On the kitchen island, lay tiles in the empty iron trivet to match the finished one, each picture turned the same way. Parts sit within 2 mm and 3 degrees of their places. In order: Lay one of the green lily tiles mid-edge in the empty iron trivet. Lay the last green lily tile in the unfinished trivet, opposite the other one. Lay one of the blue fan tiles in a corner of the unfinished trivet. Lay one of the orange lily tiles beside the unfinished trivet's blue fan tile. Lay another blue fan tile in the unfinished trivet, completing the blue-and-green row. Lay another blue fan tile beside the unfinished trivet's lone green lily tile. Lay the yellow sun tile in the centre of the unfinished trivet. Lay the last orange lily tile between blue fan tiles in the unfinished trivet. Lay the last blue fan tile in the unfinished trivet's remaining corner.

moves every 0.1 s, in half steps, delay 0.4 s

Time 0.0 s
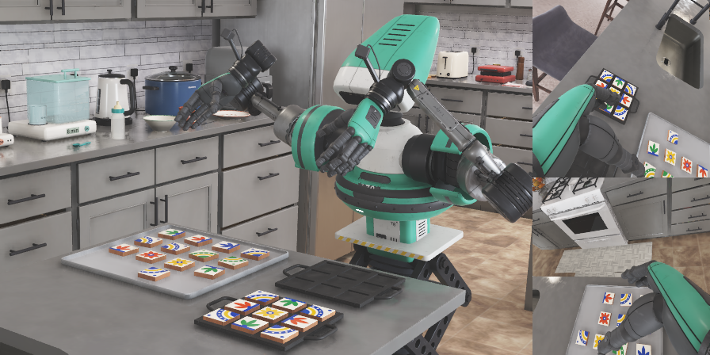C512 R460577775468559426425531558096t515488623i521606624m504606625r487607622l472604602e486573873 L531579688424560524501463593096t515512623i521394624m504394625r487393622l472396602e628599685

hold
R501492501e506490503 L501492501
R503480503e515468510 L503478503e487496504
R503462503499500501500e525442515 L504460504499500501500e481486507
R504450504e532426516 L501448504e481474509
R503442503e534420512 L501442501e479466509
R501448501e528428509 L500450500e481468509
R499458499e521436508 L499460499e490470510
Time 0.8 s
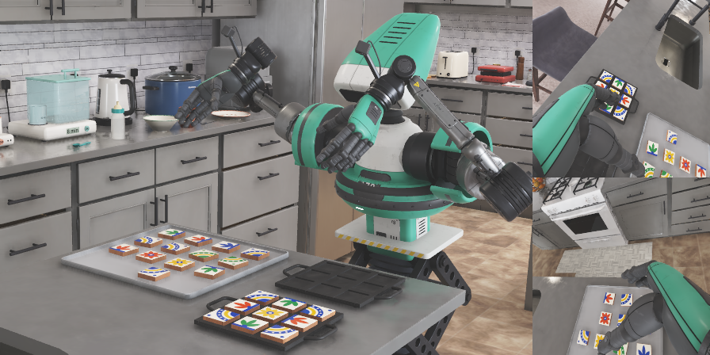C512 R461575775468559426424531558096t515488623i521606624m504606625r487607622l472604602e487570874 L531576688424560525501463593096t515512623i521394624m504394625r487393622l472396602e627599685

R497462497e517440506 L499462499e493470510
R499462499e517438506 L499460499e493470510
R500460500e518436505 L499460499e490470510
R500462500e518436505 L499464499e488472511
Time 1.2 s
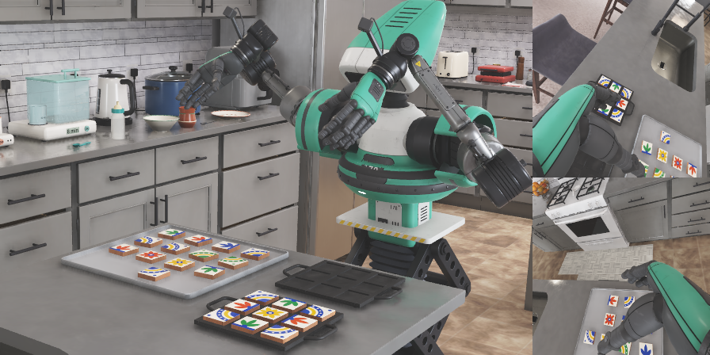C512 R461563776467559426424531558096t515488623i521606624m504606625r487607622l472604602e493555876 L532565688424560524501464593096t515512623i521394624m504394625r487393622l472396602e623592687

R499472499e514440503 L499474499e491480511
R497488497501500499500e510462502 Le489496508
Re506484500
L499504499501500499500
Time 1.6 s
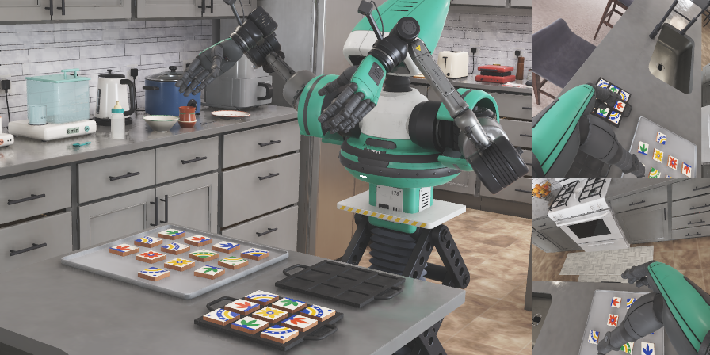C512 R461555775467559426424531558096t515488623i521606624m504606625r487607622l472604602e497542878 L532557688424560524501464593096t515512623i521394624m504394625r487393622l472396602e621586689

L499496499
hold
hold
B500496502
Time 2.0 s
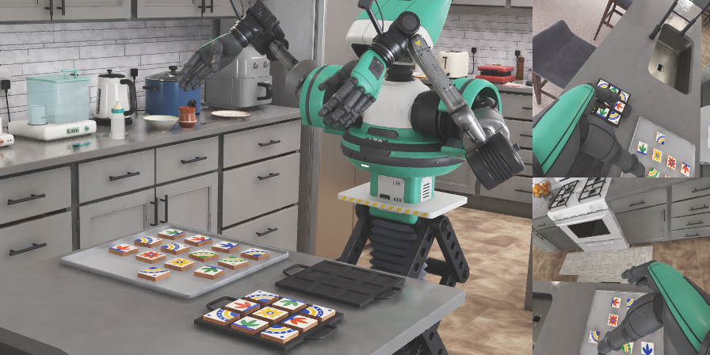C512 R460553775468560426425531558096t515488623i521606624m504606625r487607622l472604602e499533878 L531555688424560524501463593096t515512623i521394624m504394625r487393622l472396602e620584691

B499489506
B499480511
B499472516
B499465520
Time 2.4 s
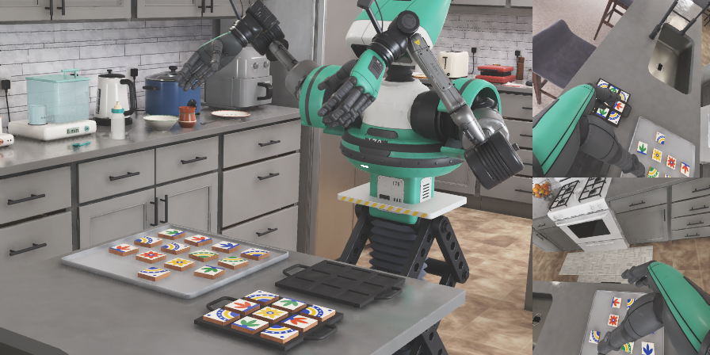C512 R460553775468560426425531558096t515488623i521606624m504606625r487607622l472604602e500533878 L531555688424560524501463593096t515512623i521394624m504394625r487393622l472396602e619584691

B498458524
B498453527
B498448530
B498446532
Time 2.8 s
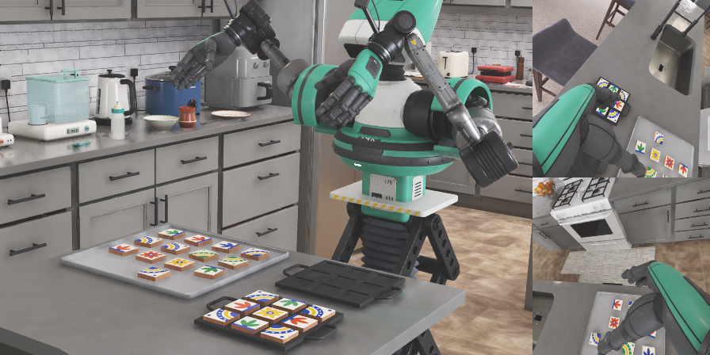C512 R455553776470560425422530555096t515488623i521606624m504606625r487607622l472604602e492533880 L529555691423560522498463593096t515512623i521394624m504394625r487393622l472396602e617584696

B498444532
B498444532
B499445531
B499448530
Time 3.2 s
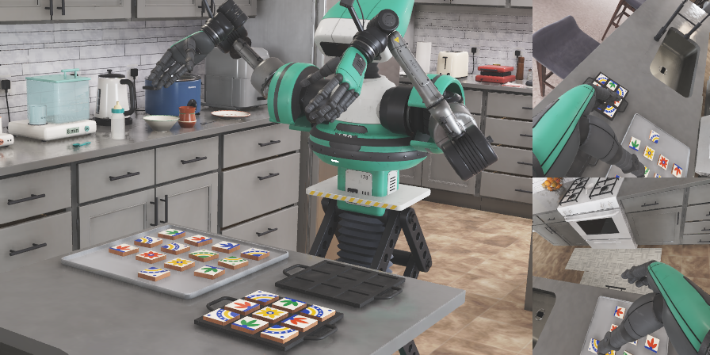C512 R443553779476560423418531549096t515488623i521606624m504606625r487607622l472604602e473533885 L523555700421560516490463592096t515512623i521394624m504394625r487393622l472396602e611584711

B499452528
B498457525
B498463521
B498470517
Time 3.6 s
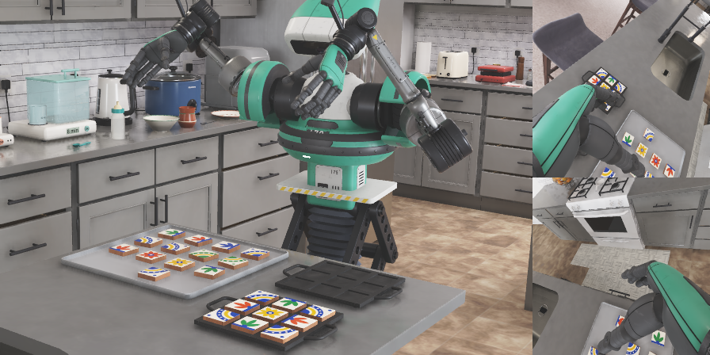C512 R428553781484559421414531541096t515488623i521606624m504606625r487607622l472604602e448533889 L515554710420560508482463591096t515512623i521394624m504394625r487393622l472396602e602584729

B499478513
B499487508
hold
hold
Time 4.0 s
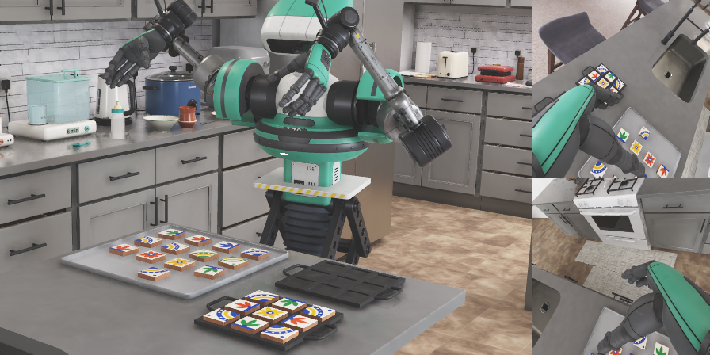C512 R416553782489560420412531535096t515488623i521606624m504606625r487607622l472604602e428533891 L508555717420560503475463590096t515512623i521394624m504394625r487393622l472396602e594584742

hold
hold
hold
hold
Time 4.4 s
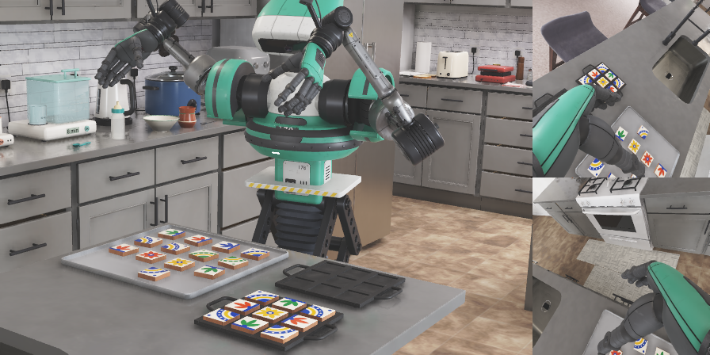C512 R413553781491560420411531533096t515488623i521606624m504606625r487607622l472604602e422533891 L507555719420560501474463589096t515512623i521394624m504394625r487393622l472396602e591584747

hold
hold
hold
hold
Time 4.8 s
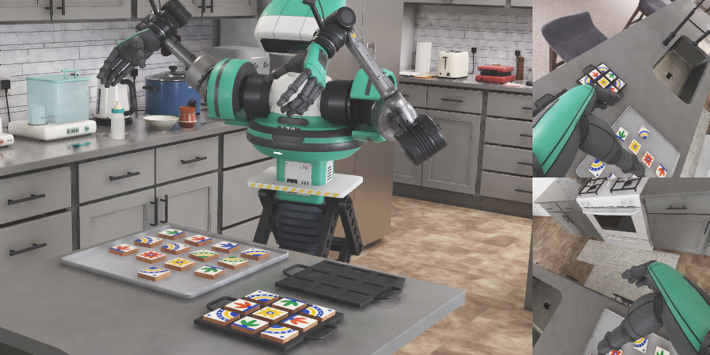C512 R414553781491560420411531533096t515488623i521606624m504606625r487607622l472604602e422533891 L508555718420560501474463589096t515512623i521394624m504394625r487393622l472396602e591584747

Lr500504501
Li501500500m501500500r500524499l501512505
Li502500500m502500500r501558481l504543504
Li502500500r502559455l507563480
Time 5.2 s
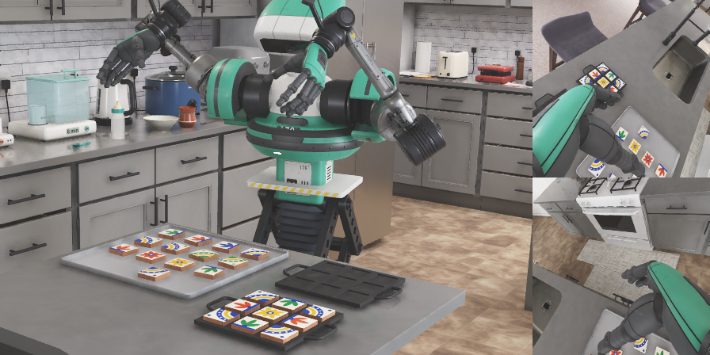C512 R414553781491560420411531533096t515488623i521606624m504606625r487607622l472604602e422533891 L508555718420560501474463589096t515512623i521394624m504394625r487393622l472396602e591584747

Lr503537450l506550456
Lr502511468l503522458
Ll500502477
Ll500499492
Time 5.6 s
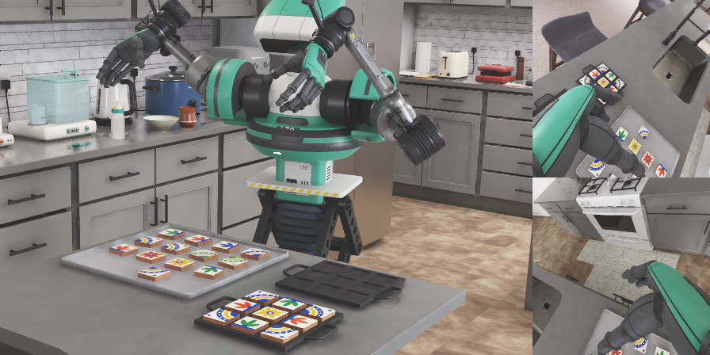C512 R414553781491560420411531533096t515488623i521606624m504606625r487607622l472604602e422533891 L507555718420560501474463589096t515512623i522395624m505394625r487438613l474426609e591584747

L496506504499502498500t500497501i500507501m500504500r500499495l500499496
L484522517496508493500t500491501i500512501m500509500e514492502
L465544533494514488500t500489501i501514501m500512500e524482503
L449568550488520481500t500489500i501512500m500512500e514490502
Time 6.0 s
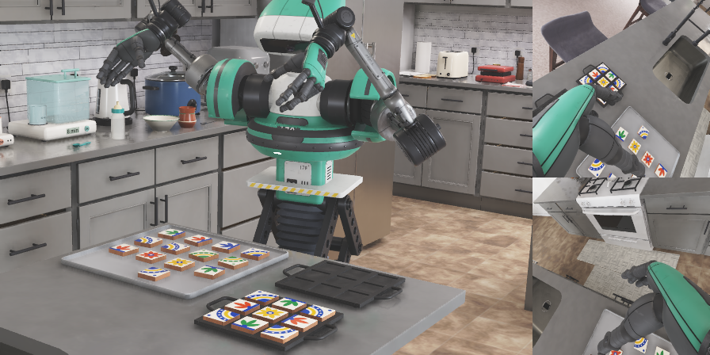C512 R414553781491560420411531533096t515488623i521606624m504606625r487607622l472604602e422533891 L507555718420560501474463589096t515512623i523394624m506394625r490461570l478462563e591584747

L436586564486526476500t500489500i500510500m500512500e486508498
L428596570484530472500t500489500i500504500m500510500e464518496
L426592571484532472500t500493500i500503500m500505500
L427594573484532472500t500498500i500501500m500501500
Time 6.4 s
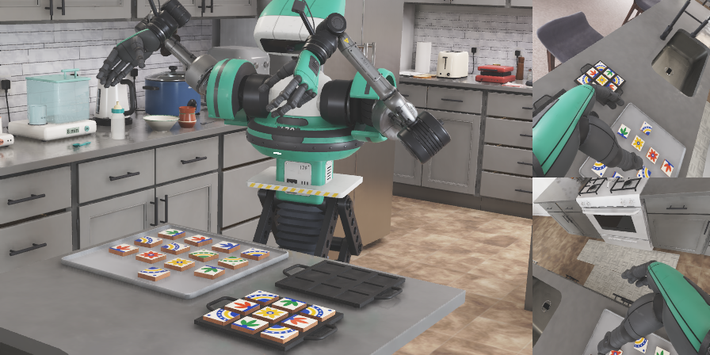C512 R414553781491560420411531533096t515488623i521606624m504606625r487607622l472604602e422533891 L503561723424565504478468592081t515502624i524408626m506404625r490460566l478461560e593582747

L429594572486530471500t500488499i499508499m500505499r500500499l501499499
L429594572484530472500t500499500i500500499m500501500r499500500l501500500
L428594570485530474500i500499500m501501500
L427594573485530474500r500500501e422508506
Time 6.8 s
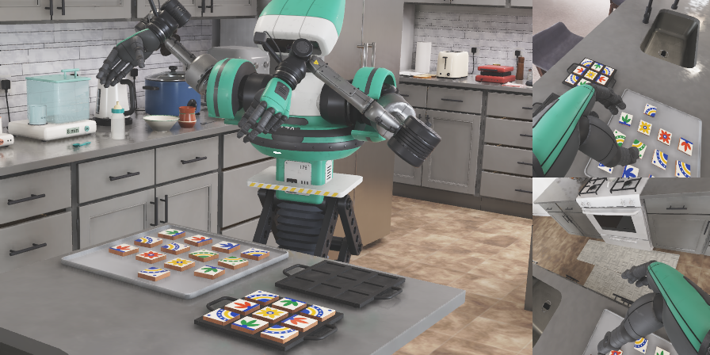C512 R414553781491560420411531534096t515488623i521606624m504606625r487607622l472604602e422533891 L489581737440579510493482598061t515491624i524415626m506415625r490460566l478461560e588585747

L429594572484528472500t500502500e418506510
L429594572484528472500e412508517
L427594573485530474500e409508524
L427596573485530474500
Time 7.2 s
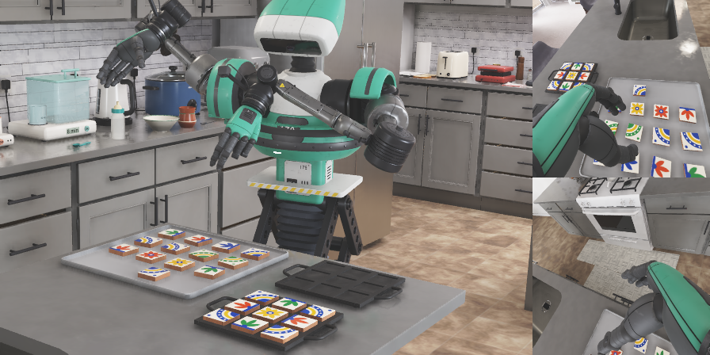C512 R414553781490560420411531534096t515488623i521606624m504606625r487607622l472604602e422533891 L474601752459591512512492599057t515489624i524417625m506417625r490460566l479461560e574588746

L430592569485528474500
L438580563486526478500
L450566552488520481500
L464548536494514488500
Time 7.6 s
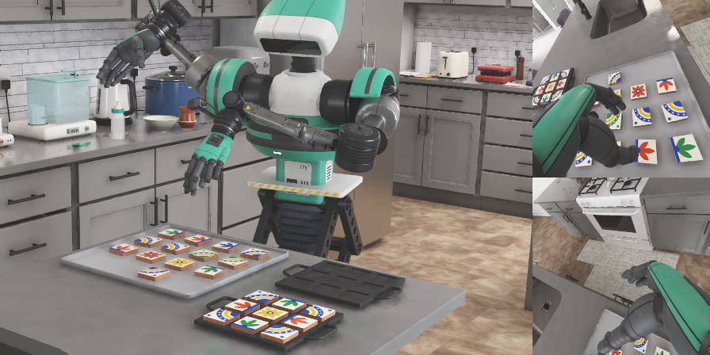C512 R414553781491560420411531534096t515488623i521606624m504606625r487607622l472604602e422533891 L460622767480598508532499595058t515490624i524416625m507417625r490460566l479461560e556590750

L476530523496510493500
L490514512498506496500
L497504504
hold
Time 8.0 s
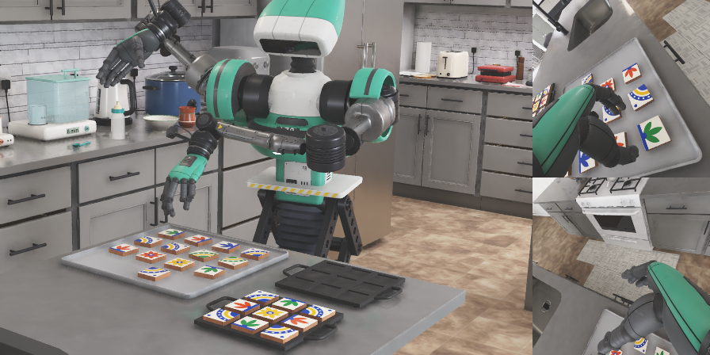C512 R414553781491560420411531534096t515488623i521606624m504606625r487607622l472604602e422533891 L449638779497600500547501588058t515490624i524416625m507417625r490460566l479461560e538592758

hold
L493528504500502500500
L487554509500504500500
L488554508e500540518
L495536503e505544515
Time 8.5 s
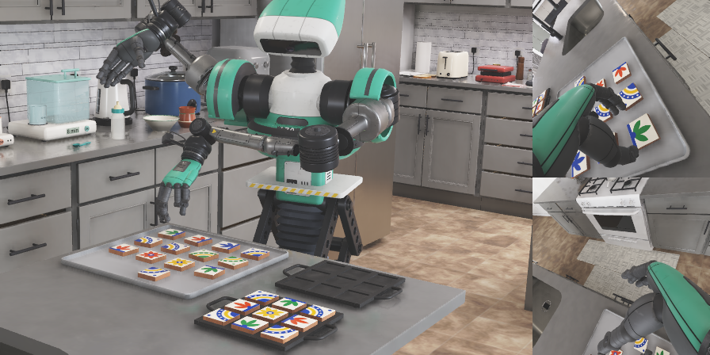C512 R414553781491560420411531533096t515488623i521606624m504606625r487607622l472604602e422533891 L446641781500600499550501586058t515490624i524416625m507417625r490460566l479461560e534593761

L500524500e507532510
L502518499
hold
hold
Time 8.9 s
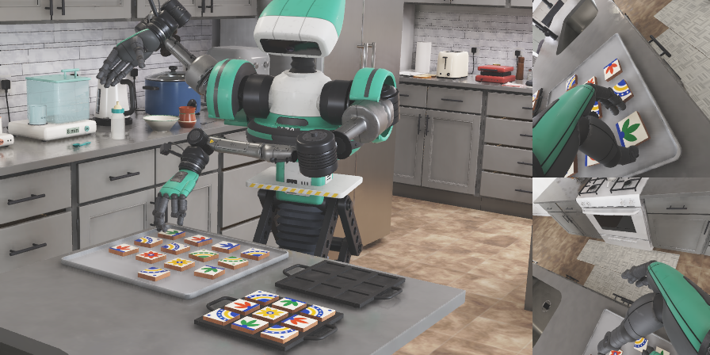C512 R414553781491560420411531533096t515488623i521606624m504606625r487607622l472604602e422533891 L445649782500600499552501585058t515490624i524416625m507417625r490460566l479461560e533598764

hold
L500500500t500494500i500506500m500505500
Lt500488500i500511500m500511500
Lt500488500i500512500m500512500
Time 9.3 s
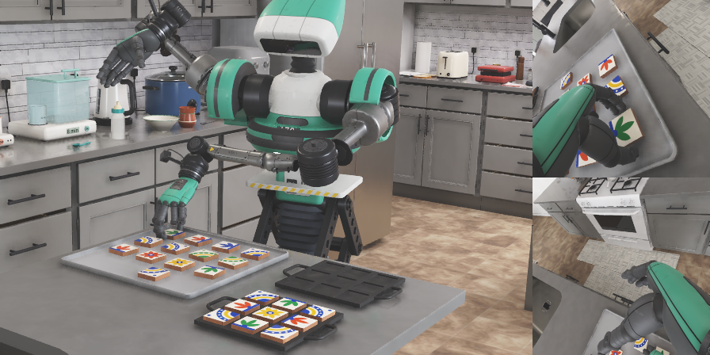C512 R414553781491560420411531533096t515488623i521606624m504606625r487607622l472604602e422533891 L445652782500600499552501585058t515490624i524416625m507417625r490460566l479461560e534602765

Lt500497500i500500499m500503500
Lt500496499i500500499m499499499r500500499l500500499
Lt501491499i499502500m499501499r500500497l500500498
Lt501489499i499505500m499504499l501500497
Lr500500497
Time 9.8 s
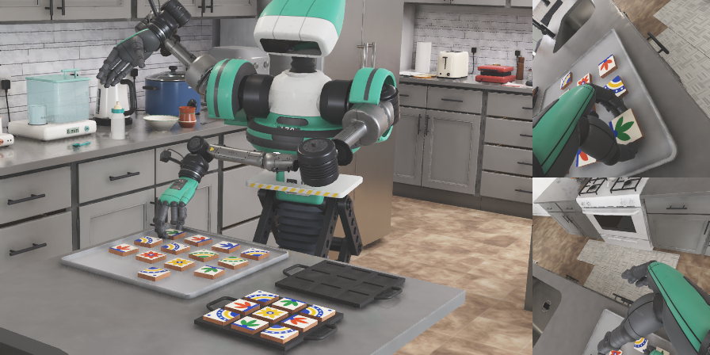C512 R414553781491560420411531533096t515488623i521606624m504606625r487607622l472604602e422533891 L445652782500600499552501585046t515485625i524424626m507424626r490460566l479461560e534602765

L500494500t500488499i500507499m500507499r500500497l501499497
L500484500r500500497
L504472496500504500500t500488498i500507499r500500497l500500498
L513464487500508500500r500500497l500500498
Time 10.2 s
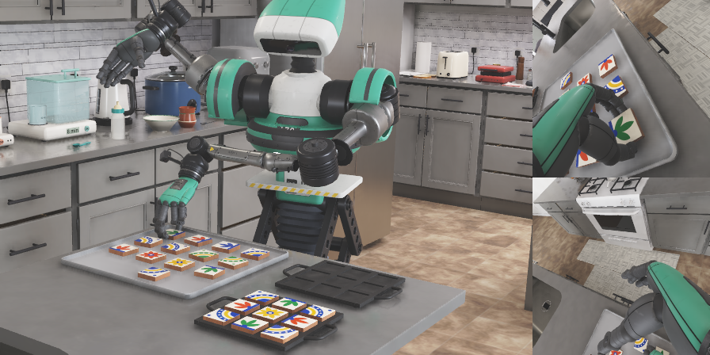C512 R414553781491560420411531533096t515488623i521606624m504606625r487607622l472604602e422533891 L445652782500600499552501585046t515484624i523423625m506423625r490460564l479461558e534602765

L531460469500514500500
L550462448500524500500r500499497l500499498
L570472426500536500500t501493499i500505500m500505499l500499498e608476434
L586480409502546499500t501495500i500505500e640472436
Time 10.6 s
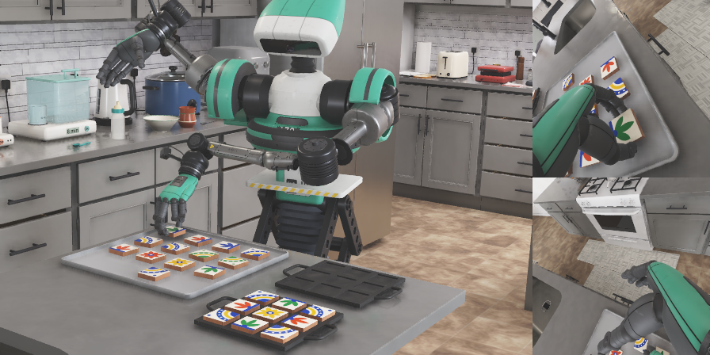C512 R414553781491560420411531533096t515488623i521606624m504606625r487607622l472604602e422533891 L445650782500600499553501585046t515484625i524424625m506423625r490460561l479460555e535601764

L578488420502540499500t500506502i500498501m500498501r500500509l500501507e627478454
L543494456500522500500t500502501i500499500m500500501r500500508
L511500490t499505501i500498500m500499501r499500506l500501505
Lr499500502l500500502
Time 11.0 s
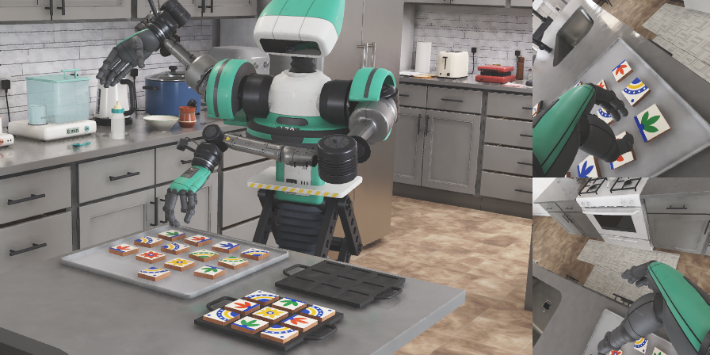C512 R414553781491559420411531533096t515488623i521606624m504606625r487607622l472604602e422534891 L454642772499600499566502575027t515472623i523430625m506430624r490459557l479460552e549597755

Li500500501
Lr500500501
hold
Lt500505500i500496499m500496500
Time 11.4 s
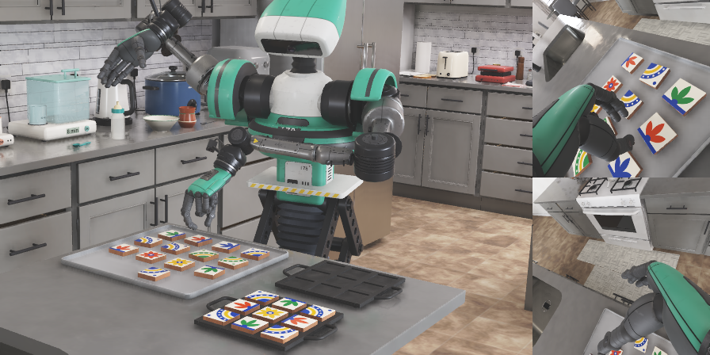C512 R415553781491560420411531533096t515488623i521606624m504606625r487607622l472604602e422534891 L464641762499600499579502561028t515474624i523431625m506431625r490459565l479461559e565594749

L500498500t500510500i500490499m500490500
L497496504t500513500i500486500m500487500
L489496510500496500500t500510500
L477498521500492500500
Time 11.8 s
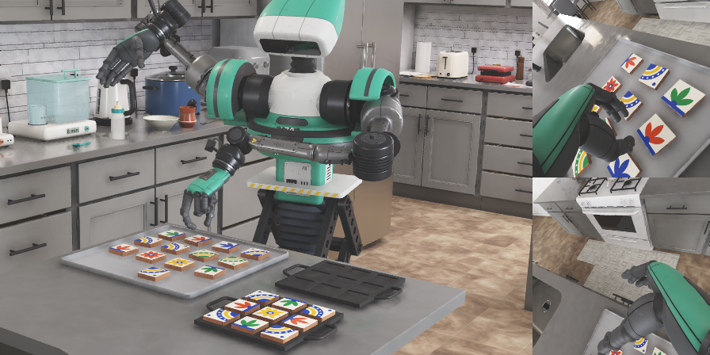C512 R414553781491560420411531533096t515488623i521606624m504606625r487607622l472604602e422533891 L464641762499600499579501562030t515475624i523431626m506431625r490460566l478461559e565594749

L455500540500484500500
L439504558500478500500
L431512564500476500500
L436518559500478500500e411508545
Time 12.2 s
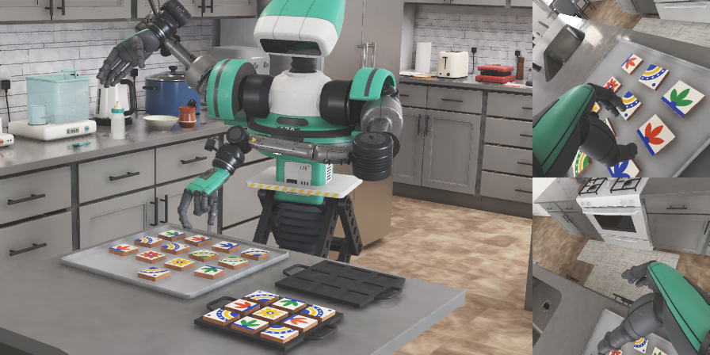C512 R414553781491560420411531533096t515488623i521606624m504606625r487607622l472604602e422533891 L463640763499600499578501562054t515487624i523418625m506418625r490460566l478461559e564594749

L453524544499484503500
L472522528499490503500
L490514512500494500500
L497504504500498500500
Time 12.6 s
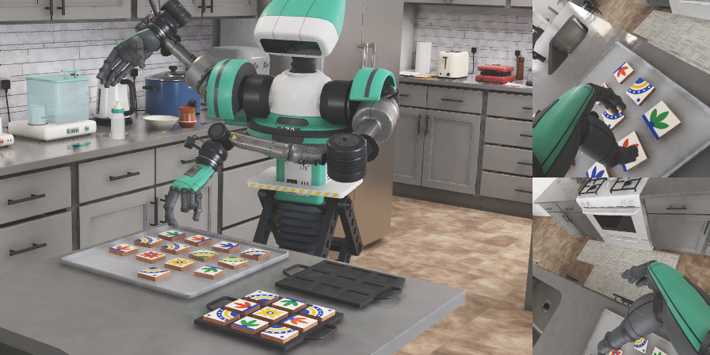C512 R414553781490560420411531534096t515488623i521606624m504606625r487607622l472604602e422533891 L452641773500600499569501572058t515489624i523416626m506417625r490460566l478461559e548597755

hold
hold
hold
L500504500
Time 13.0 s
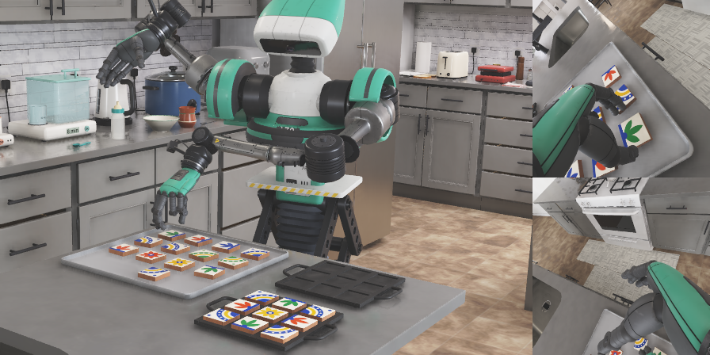C512 R414553781491560420411531534096t515488623i521606624m504606625r487607622l472604602e422533891 L445646780499600499562501578058t515489624i523416626m506417625r490460566l478461559e538599761

L500510500
L501512502500502500500
L501512502
L501512502
L500512500
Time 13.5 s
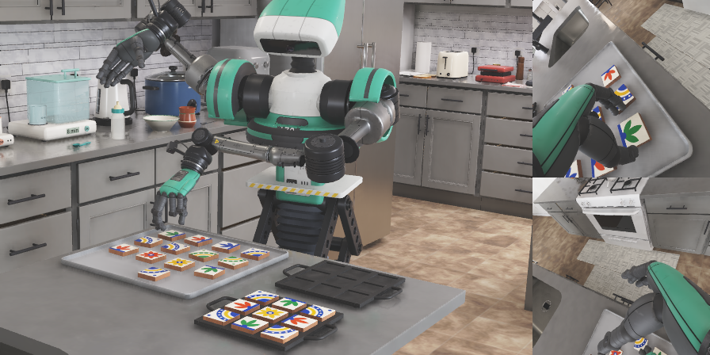C512 R414553781491560420411531533096t515488623i521606624m504606625r487607622l472604602e422533891 L445646779499600499562501578058t515489624i523416626m506417625r490460566l478461559e538599761

L500510500
L500510500
L502510499
L502508499
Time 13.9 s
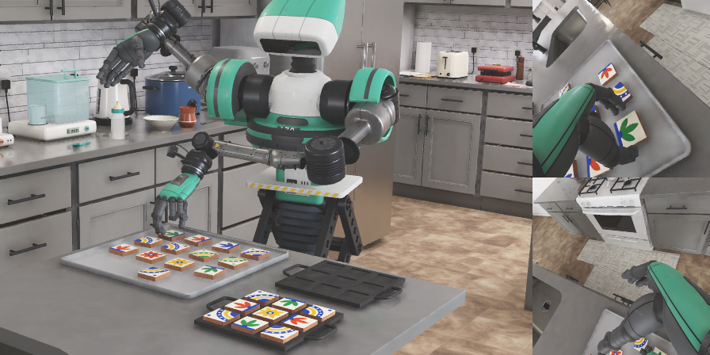C512 R414553781491560420411531533096t515488623i521606624m504606625r487607622l472604602e422533891 L445649780499600499563501578058t515489624i523416626m506417625r490460566l478461559e538600761

L500506500
hold
hold
hold
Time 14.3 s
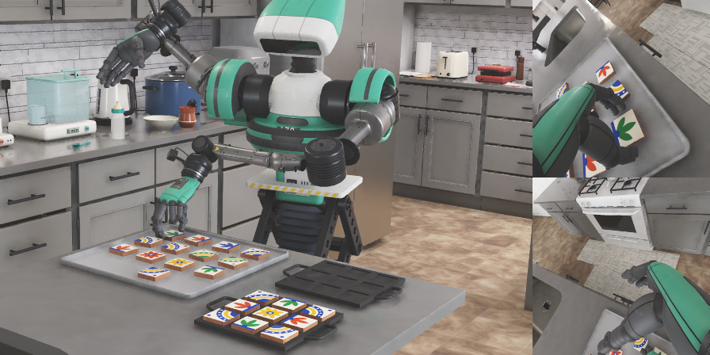C512 R414553781491560420411531533096t515488623i521606624m504606625r487607622l472604602e422533891 L445651780499600499563501578058t515489624i523416626m506417625r490460566l478461559e539601762

Lt500493500i500505500m500505500
Lt500488500i500510500m500510500
Lt500487500i500512500m500512500
Lt500499500i500499500m500499500
Lt501495499i500499499m500500499r500500499l501500499
Lt501490498i500501499m500502498r500500497l501500497
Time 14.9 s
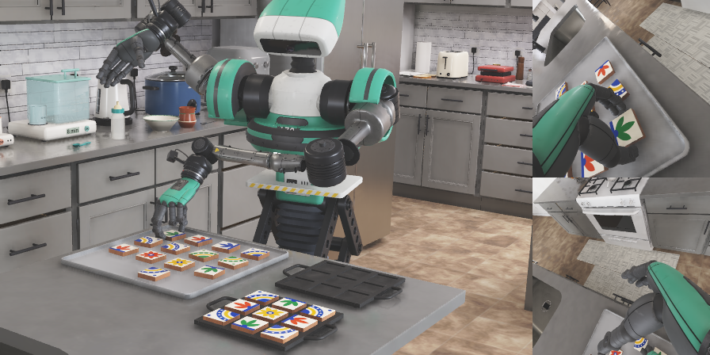C512 R414553781491560420411531533096t515488623i521606624m504606625r487607622l472604602e422533891 L445652780499600499563501578056t515488624i523417626m506418625r490460566l478461559e539601762

L500494500t501489498i500505499m500505498
L500484500t500489499i499507500m500507499r500500497l501500497
L504472496500502500500r500500497l501500498
L512466489500506500500l500500498
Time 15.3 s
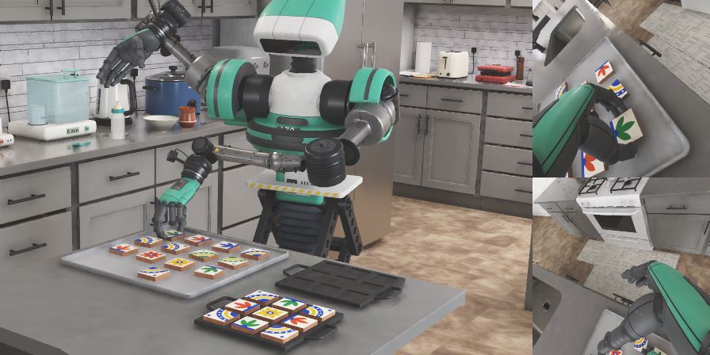C512 R414553781491560420411531533096t515488623i521606624m504606625r487607622l472604602e422533891 L445652780499600499563501578048t515484624i524421626m506421625r490460566l479461559e539601762

L528462472500514500500r500500497l500500498e537476468
L547464451500524500500e570474451
L568470430500532500500i500505499r500499497l500499498e603476446
L586480414502540499500e631480449
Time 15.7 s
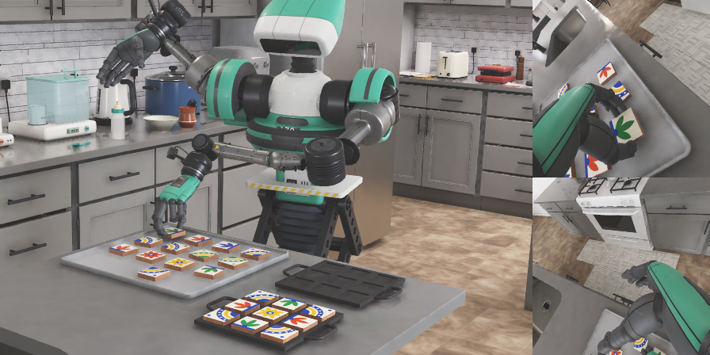C512 R414553781491560420411531533096t515488623i521606624m504606625r487607622l472604602e422533891 L445649779499600499563501577046t515483624i523422626m506422625r490460562l479461556e539600761

L594484403502544499500e647476459
L598494401502548499500t501488498r500499498l500499499e647476475
L596496402500548500500e637476491
L596500402500546500500e623476505
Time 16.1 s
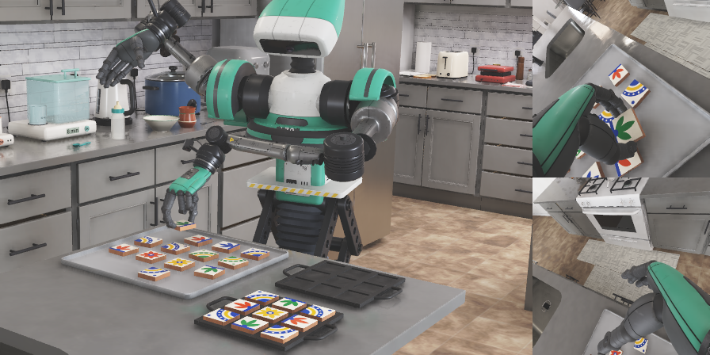C512 R414553781491560420411531533096t515488623i521606624m504606625r487607622l472604602e422534891 L454642770499600499574501567046t515483625i523422626m506422625r490460559l479460553e552596753

L598500401502546499500r499499499l500499499
L597500399502548499500
L595500400500548500500
L595500400500548500500
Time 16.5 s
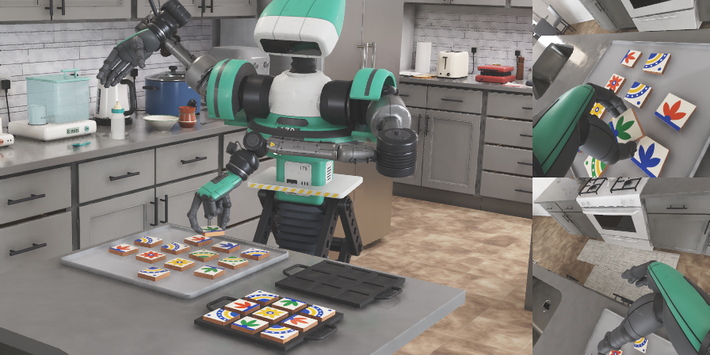C512 R414553781491560420411531533096t515488623i521606624m504606625r487607622l472604602e422534891 L474640750499600500592501539046t515483624i524422625m506422625r490458557l478459552e581591747

L595500400500548500500
L595498400500548500500
L594500403500550500500
L595502400499550498500
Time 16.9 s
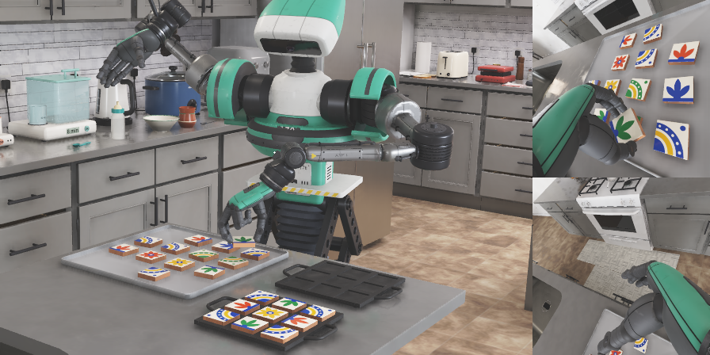C512 R414553781491559420411531533096t515488623i521606624m504606625r487607622l472604602e422533891 L494640730499600500600501507046t515483624i524422625m506422625r489458556l478458551e600588750

L589506406499546498500e445494481
L578510416499540498500e433488478
L561514435499532498500
L541518457499524498500
